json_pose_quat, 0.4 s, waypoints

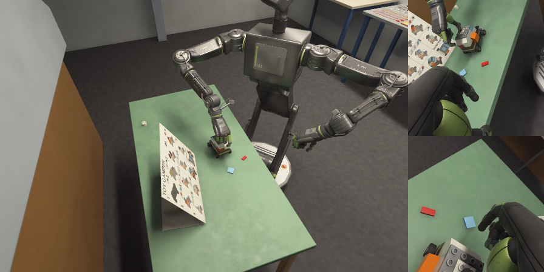R 439 -62 855, 0 -1 -100, 53 85 -1, 40, tips 15 9 115, 15 84 116, 6 44 74, -10 40 66, -22 39 60. L 370 302 941, -1 -1 -100, -12 99 -1, 25, tips 16 -19 124, 15 -74 125, 6 -44 74, -10 -40 66, -22 -39 59. Base. Camera 1228 384 1773, -58 -42 -69, -55 84 -5
{"right": {"position": [0.439, -0.062, 0.855], "rotation": [0.004, 0.277, 0.961, -0.005], "gripper": 0.040, "thumb": [0.015, 0.009, 0.115], "index": [0.015, 0.084, 0.116], "middle": [0.006, 0.044, 0.074], "ring": [-0.010, 0.040, 0.066], "little": [-0.022, 0.039, 0.060]}, "left": {"position": [0.370, 0.302, 0.941], "rotation": [0.003, 0.062, -0.998, 0.004], "gripper": 0.025, "thumb": [0.016, -0.019, 0.124], "index": [0.015, -0.074, 0.125], "middle": [0.006, -0.044, 0.074], "ring": [-0.010, -0.040, 0.066], "little": [-0.022, -0.039, 0.059]}, "base": [0.000, 0.000, 0.000]}

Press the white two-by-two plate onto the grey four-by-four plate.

{"right": {"position": [0.439, -0.062, 0.859], "rotation": [0.005, 0.277, 0.961, -0.002], "thumb": [0.015, 0.009, 0.116], "little": [-0.021, 0.039, 0.059]}, "left": {"rotation": [0.002, 0.062, -0.998, 0.003], "index": [0.015, -0.073, 0.125], "little": [-0.021, -0.039, 0.059]}}
